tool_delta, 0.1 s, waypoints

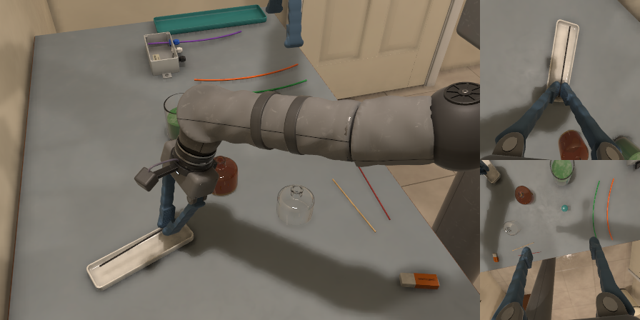R 82 411 812, 0 100 0, -20 0 98, 124. L -127 644 514, -32 95 -7, -58 -14 80, 1. Camera 689, 0 69 73, 100 0 0

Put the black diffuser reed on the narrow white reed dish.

L497499508500499499499
